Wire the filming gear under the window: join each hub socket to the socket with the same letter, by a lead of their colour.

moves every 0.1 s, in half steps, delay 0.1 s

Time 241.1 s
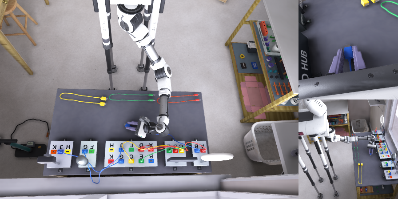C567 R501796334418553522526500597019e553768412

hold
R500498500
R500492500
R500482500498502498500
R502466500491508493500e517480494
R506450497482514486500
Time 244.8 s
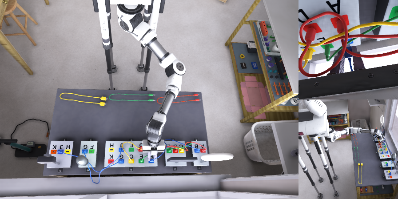C567 R536781283502585447600500504019e565739400

R500516500500498498500
R500516500
R500516500
hold
hold
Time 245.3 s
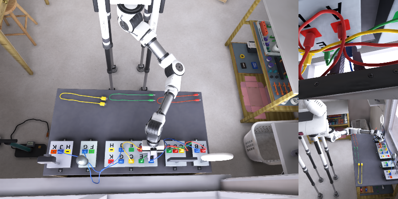C567 R536783283503584446600500504019e564741400

hold
R500514500
R500518500
R500526500
R500532500
R500534500
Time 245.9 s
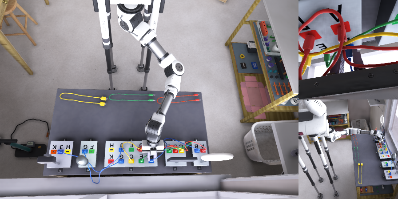C567 R536785283503584445600500504019e564742400

R500538500
hold
hold
R500524500
R500510500e499490492
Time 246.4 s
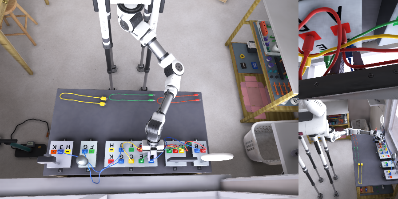C567 R536785283502583445600500504019e564742401

R500504500e501486492
R500502500
R500500500
hold
hold
R500500500500500500510
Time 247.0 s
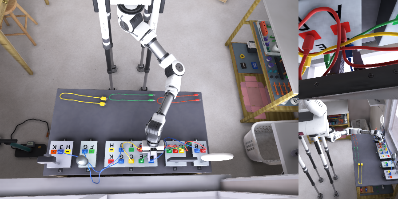C567 R536785283502585447600500504019e564741400

R500500500500500500507
hold
hold
R499494504
R499482510
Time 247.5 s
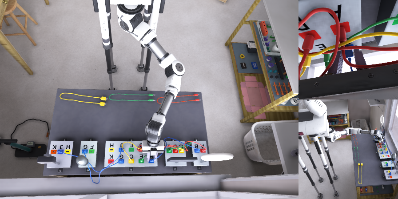C567 R536784283502585447600500504026e565740400

R499464520
R498442531
R493428541e527474521
R488424548e529470523
R476438553500500500495e523480521
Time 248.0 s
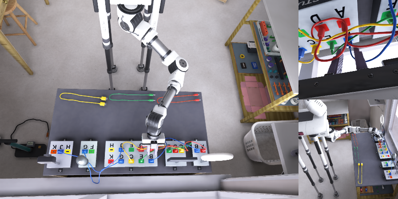C567 R535769292503584446600500504026e570735405

R463460555502502502500e517492520
R452492548
R452522536
R460544521500502500500
R474554503
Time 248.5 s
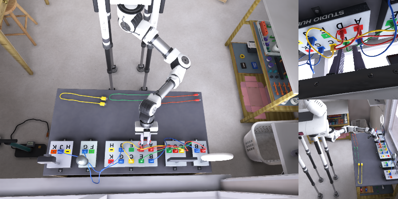C567 R524769304502585447600500503021e572738409

R487556490e487520496
R494552483
R498542482
R500536484
R502528486
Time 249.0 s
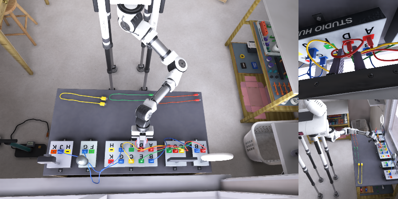C567 R522781300501585447600500503021e569743407

R503522490502500500500
R501512494
hold
hold
R502502498500500500479
hold
